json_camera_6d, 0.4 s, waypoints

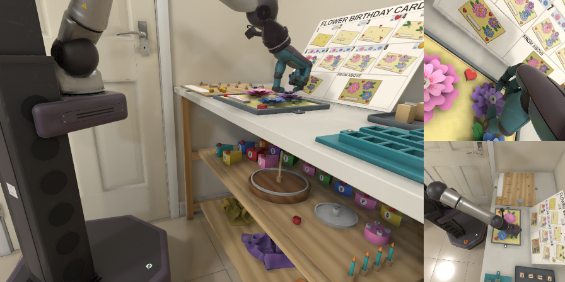R 223 -135 698, 1 95 31, 94 -11 34, 19, tips 17 22 106, 17 69 108, 7 44 68, -9 41 61, -21 40 55. Base. Camera 901, 0 -95 -31
{"arm": {"position": [0.223, -0.135, 0.698], "rotation": [-0.354, -0.286, 0.890, 0.935, -0.114, 0.336], "gripper": 0.019, "thumb": [0.017, 0.022, 0.106], "index": [0.017, 0.069, 0.108], "middle": [0.007, 0.044, 0.068], "ring": [-0.009, 0.041, 0.061], "little": [-0.021, 0.040, 0.055]}, "base": [0.000, 0.000, 0.000]}

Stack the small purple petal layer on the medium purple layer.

{"arm": {"position": [0.223, -0.130, 0.699], "rotation": [-0.355, -0.286, 0.890, 0.935, -0.114, 0.336], "gripper": 0.017, "thumb": [0.016, 0.023, 0.106], "index": [0.017, 0.066, 0.107], "middle": [0.006, 0.044, 0.069], "ring": [-0.010, 0.041, 0.061], "little": [-0.021, 0.040, 0.056]}, "base": [0.000, 0.000, 0.000]}
